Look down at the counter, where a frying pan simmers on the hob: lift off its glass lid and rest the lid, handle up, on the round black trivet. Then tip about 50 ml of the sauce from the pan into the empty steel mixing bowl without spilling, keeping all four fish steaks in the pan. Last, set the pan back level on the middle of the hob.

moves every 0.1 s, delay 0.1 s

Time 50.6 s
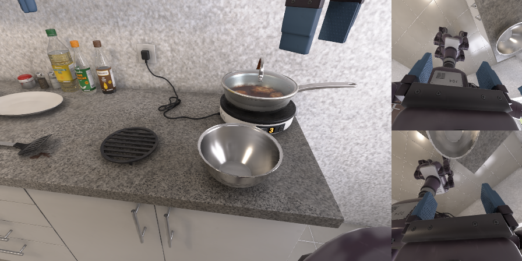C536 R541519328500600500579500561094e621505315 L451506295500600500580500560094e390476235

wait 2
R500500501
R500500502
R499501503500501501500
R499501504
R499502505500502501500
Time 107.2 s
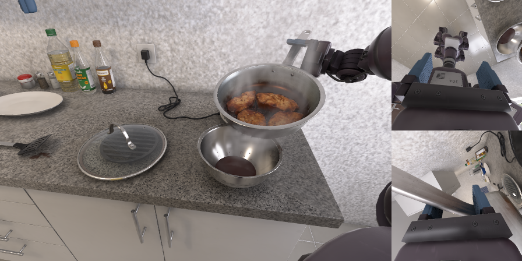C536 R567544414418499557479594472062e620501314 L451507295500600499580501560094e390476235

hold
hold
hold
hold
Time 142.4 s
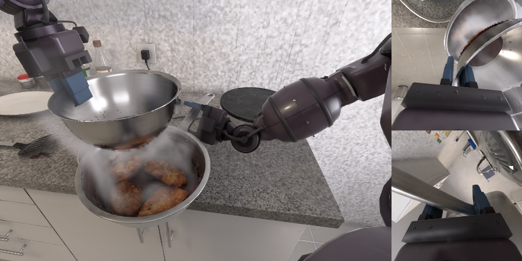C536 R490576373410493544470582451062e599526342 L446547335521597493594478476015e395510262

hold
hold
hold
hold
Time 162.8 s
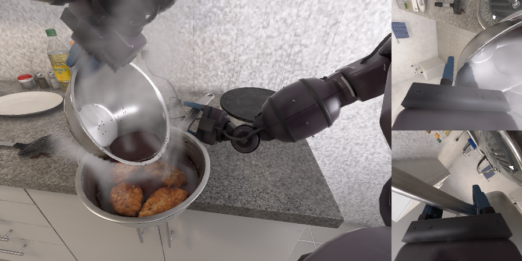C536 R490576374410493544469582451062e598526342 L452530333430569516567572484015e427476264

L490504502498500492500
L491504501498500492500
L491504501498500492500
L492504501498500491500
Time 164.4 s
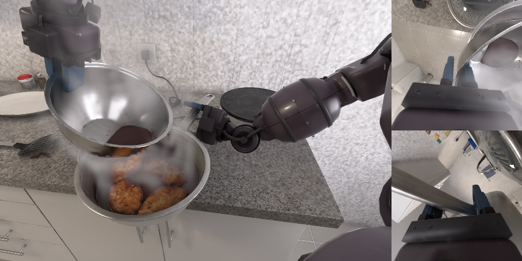C536 R490576374410493544469581450062e599526342 L442539336471596506593529477015e406489261

L500502499498500490500
L499502499498500491500
L500502499498500491500
L502503499497500491500
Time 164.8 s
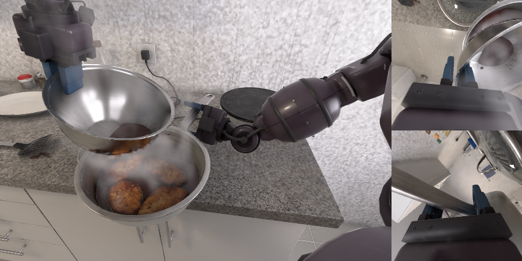C536 R490576374410493544469581450062e599526343 L442540336484599502596516476015e403493261

L502503499497500491500
L502503499498500491500
L502503498498500491500
L503502498498500492500
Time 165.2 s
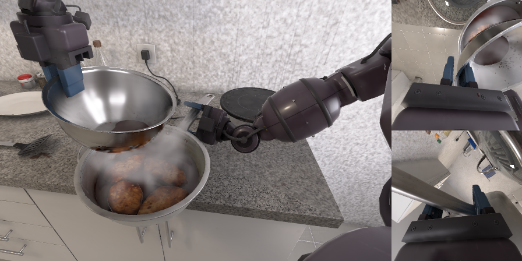C536 R490576374410493544469581450062e599526342 L442542336496600499597504476015e400497261

L503503498498500492500
L503503499498500492500
L503503498498500492500
L504503498498500492500
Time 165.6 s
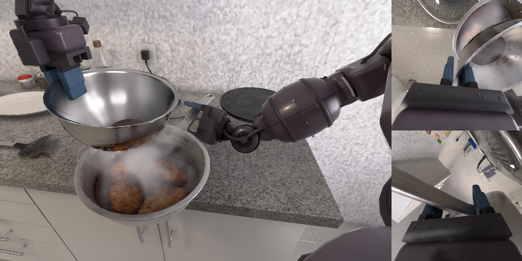C536 R490576374410493544469581450062e598526342 L443544336506600496597493476015e398500261

L504503498498500493500
L504503498498500493500
L504503498498500493500
L503502498499500494500
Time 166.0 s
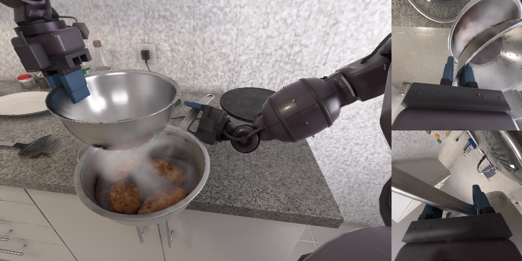C536 R490576374410493544469581450062e598526342 L445546335516599494596483476015e396504261

L502500499499500496500
hold
L501499499500500498500
Le499498499
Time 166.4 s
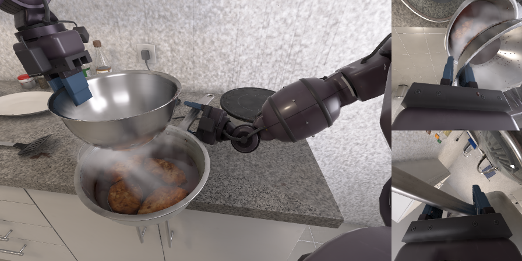C536 R490576374410493544469581450062e599526343 L445547335521598492595478476015e396506261

L500499499500500499500
L500498499
hold
hold
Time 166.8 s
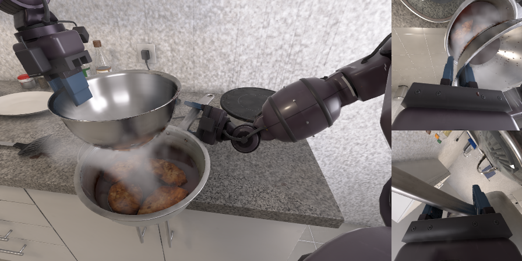C536 R490576374411493544469581450062e599526342 L446547335521597493595478476015e395505261

hold
hold
hold
L500498499500500500500
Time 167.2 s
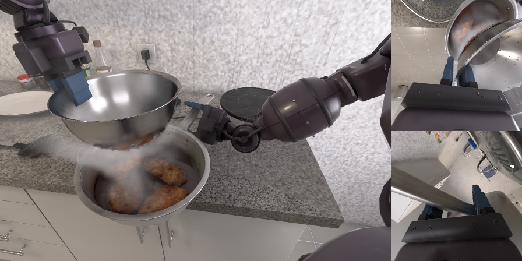C536 R490576374410493544469581450062e599526342 L445547335521598493595478476015e395505261

L499497499500500501500
L498495500501500504500
L497493500502500506500
L496492500503500508500
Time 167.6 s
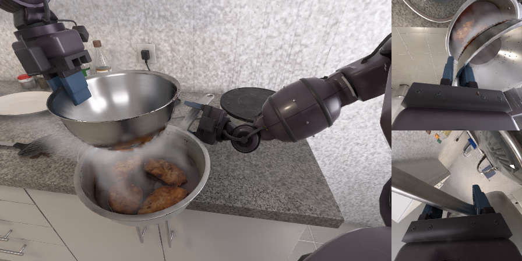C536 R490576374410493544469581450062e599526342 L445546335518598493595481476015e396504261

L496492500502500508500
L496492500502500509500
L497492500502500509500
L498492500503500510500
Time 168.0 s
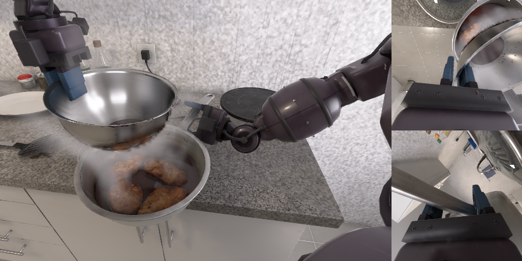C536 R490576374410493544469581450062e599526342 L443544336505600496597494476015e398499261

L498492500503500510500
L499493499503500510500
L500493499502500510500
L501494499502500510500
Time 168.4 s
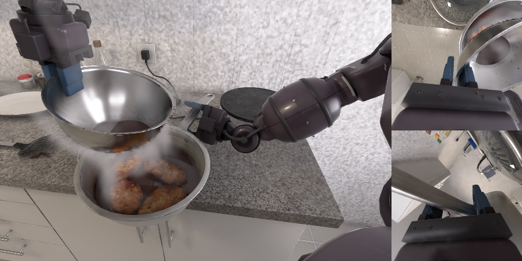C536 R490576374410493544469581450062e599526342 L442541336490599501597510476015e401494261

L501494499503500510500
L501494499503500509500
L502493498503500509500
L503493498502500509500
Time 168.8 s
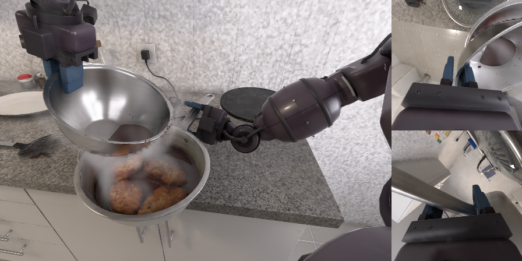C536 R490576373410493544469581450062e599526342 L442539336475597505594526477015e405490261

L504493498502500509500
L504493499502500509500
L505493498502500508500
L505493498502500508500
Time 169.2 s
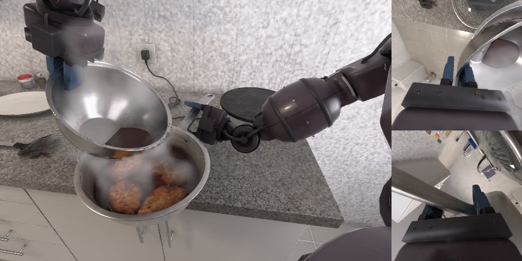C536 R490576374410493544469581450062e599526342 L443537336462592508589539478015e409486262

L505494497502500508500e512489500
L505494498502500508500
L506493498502500507500
L505494498502500507500
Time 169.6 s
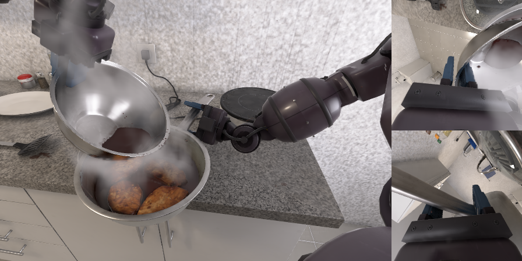C536 R490576373410493544469581450062e599526342 L445535335451586510584550479015e414482262

L505495497502500506500
L506495497502500506500
L506495497502500505500
L506495498501500505500
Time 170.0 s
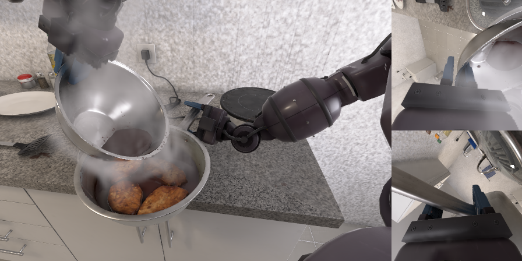C536 R490576373410493544469581450062e599526342 L447533335443581513579559481015e418480263

L505495498501500504500
L506496498501500504500
L506496498501500504500
L506496498501500504500
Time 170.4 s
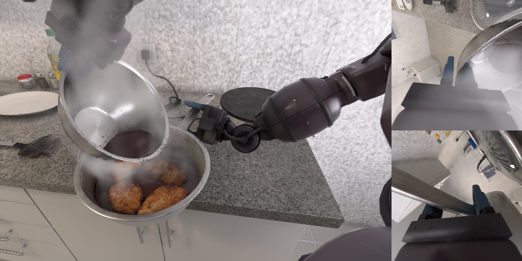C536 R490576373410493544469581450062e599526342 L449532334437576514574564482015e422478263

L505496498501500503500
L504497497501500503500
L504497497501500503500
L504497498
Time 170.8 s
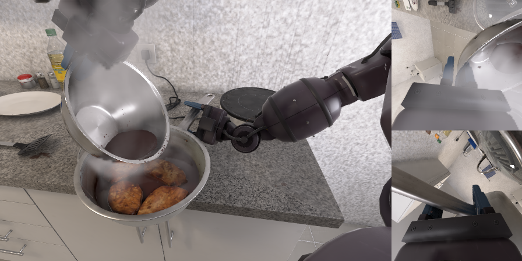C536 R490576373410493544469581450062e599526342 L450531334433573515571569483015e424477264

L504497498500500502500
L504497498500500502500
L504497498501500503500
L504497498501500502500
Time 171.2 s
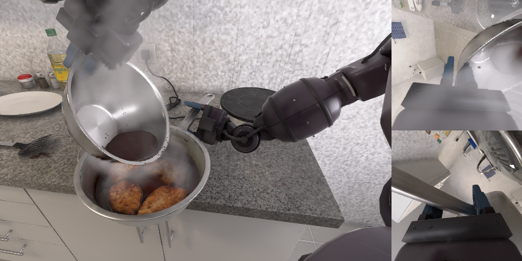C536 R490576373410493544469581450062e599526342 L452530333430570515568571483015e426476264

L504497498501500502500
hold
L504498498500500502500
L504498498500500502500e508494498
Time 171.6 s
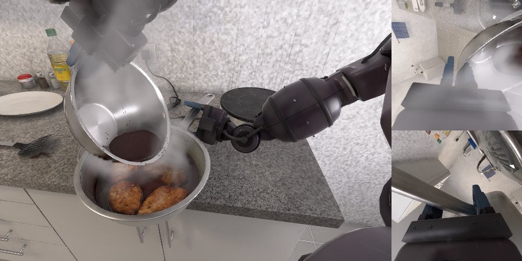C536 R490576373410493544469581450062e599526342 L453530333428568516566574484015e428476264

L504497498501500502500e511492498
L503497499501500501500e511491497
L502498499501500501500e508493497
L501498499e504496498
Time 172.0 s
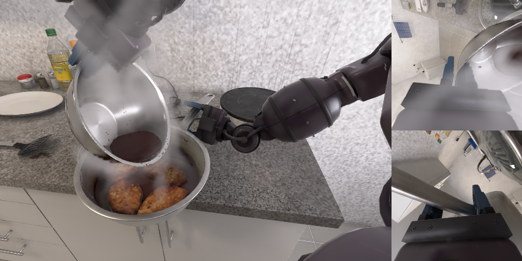C536 R490576374410493544469581450062e599526342 L454529333426566517564575484015e432473264

Le502498499
hold
hold
hold
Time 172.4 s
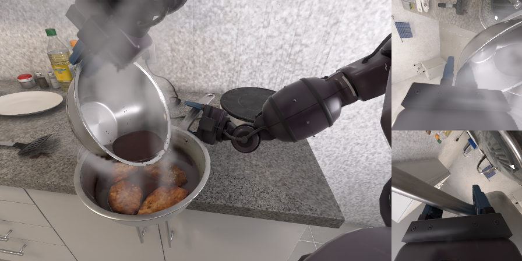C536 R490576373410493544469581450062e599526342 L455529333426565517563576485015e433472263

hold
hold
hold
hold
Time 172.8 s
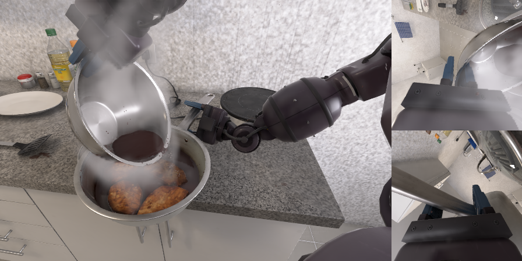C536 R490575373410493544469581450062e599526342 L455529333426565517563576485015e433472263

hold
hold
hold
hold
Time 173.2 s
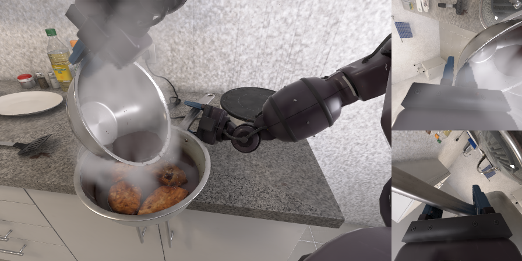C536 R490575373410493544469581450062e599526342 L454529333426565517563576485015e433472263

hold
hold
hold
hold
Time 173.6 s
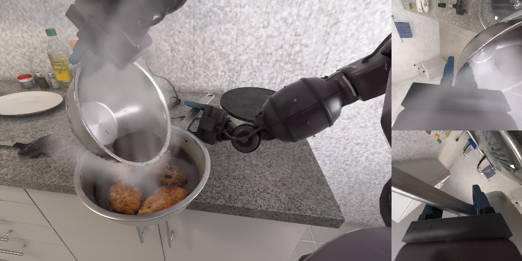C536 R490575373410493544469581450062e599526342 L454529333426565517563576485015e433472263

hold
hold
hold
hold
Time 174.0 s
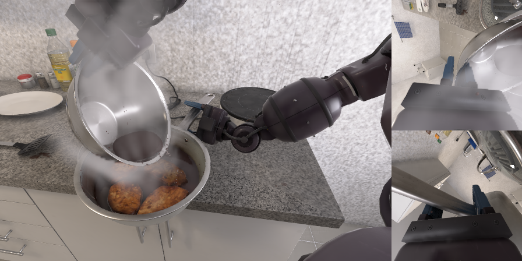C536 R490575373410493544469581450062e599526342 L454529333426565517563576485015e433472263

hold
hold
hold
hold
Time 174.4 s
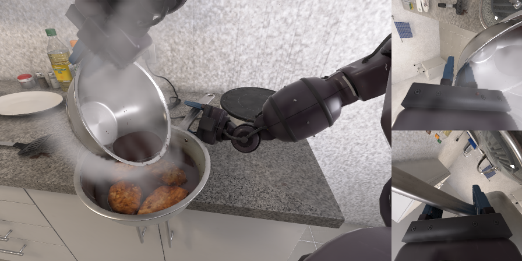C536 R490575373410493544469581450062e599526342 L454529333426565517563576485015e433472263

hold
hold
hold
hold
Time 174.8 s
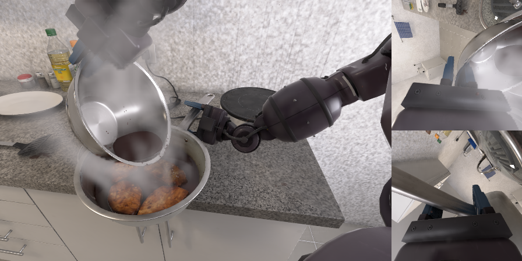C536 R490575373410493544469581450062e599526342 L455529333426565517563576485015e433472263

hold
hold
hold
hold
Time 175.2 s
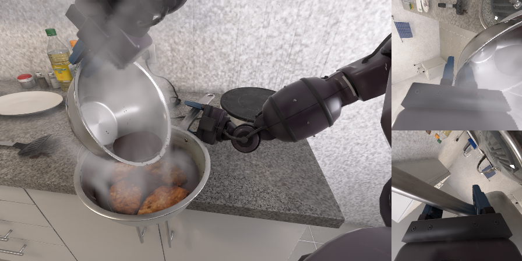C536 R490575373410493544469581450062e599526342 L454529333426565517563576485015e433472263

hold
hold
hold
hold
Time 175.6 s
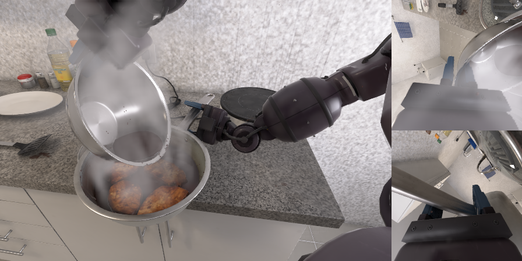C536 R490575373410493544469581450062e599526342 L454529333426565517563576485015e433472263

hold
hold
hold
hold
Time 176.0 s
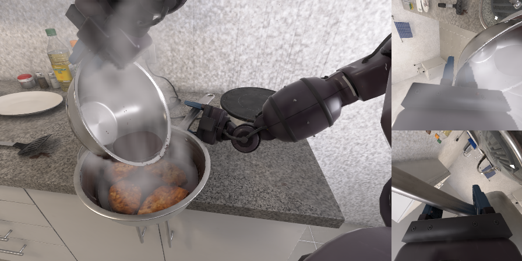C536 R490575373410493544469581450062e599526342 L455529333426565517563576485015e433472263

hold
hold
L499499499499500499500
L497501499499500498500
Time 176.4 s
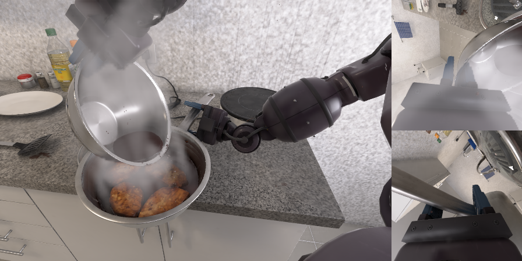C536 R490576373410493544470582451062e599526342 L455529333426565517563576485015e433472263

L494502500499500495500
L492503501499500493500
L491503502498500492500
L490505502498500492500
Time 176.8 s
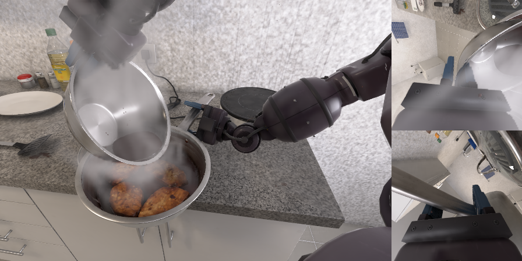C536 R490576373410493544470582451062e599526342 L452530333430570516568572484015e430473262

L490505502498500492500
L491504501498500492500
L492504501498501491500
L492504501498500491500
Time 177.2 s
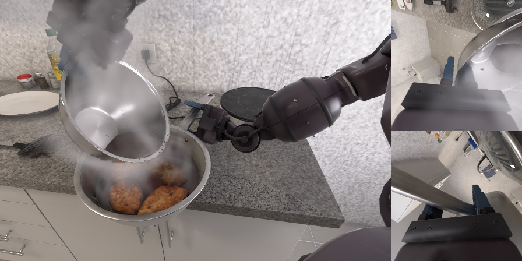C536 R490575373410493544469581450062e599526342 L448532334438577514575563481015e423476262

L492505501497500491500
L493504501497500491500
L495504501498500490500
L496504500498500490500
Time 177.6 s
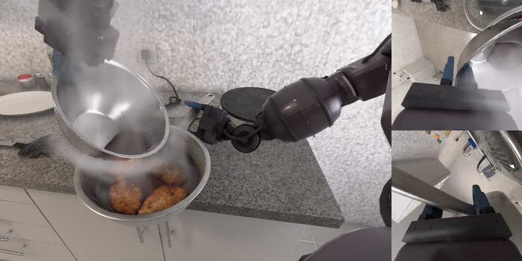C536 R490575373410493544469581450062e599526342 L445535335449585511582553479015e417479261

L496504500498500490500
L496504500497500490500
L497504500498500490500
L497504500498500490500
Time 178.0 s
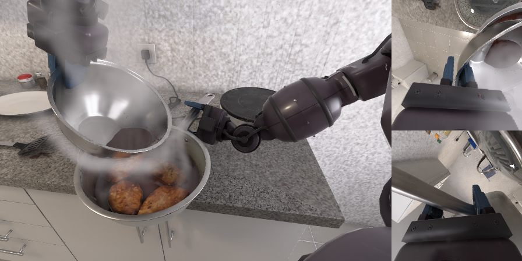C536 R490575373410493544469581450062e599526342 L443537335461592508589540478015e412482261

L498504499498500490500
L498504499497500490500
L499503500497500491500
L499502500497500490500
